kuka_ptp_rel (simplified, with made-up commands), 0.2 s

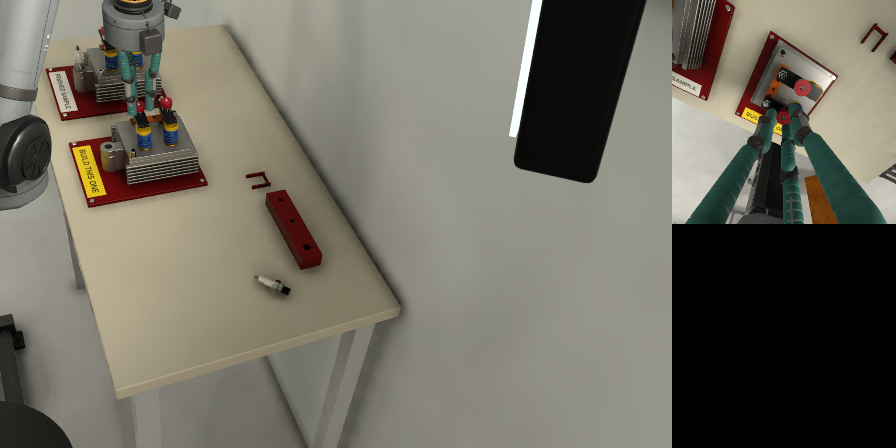R joints 5 -52 25 101 -17 63 138, 460 253 1000, -1 0 -100, 95 -31 0, 24. Torso joints 782. Base. Camera 225 -830 1808, 40 59 -70, 89 -42 15

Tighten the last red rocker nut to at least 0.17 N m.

PTP_REL {A1 -0.04, A2 -0.05, A3 -0.03, A4 0.02, A5 -0.03, A6 0.00, A7 0.13}
GRIP(35.4)
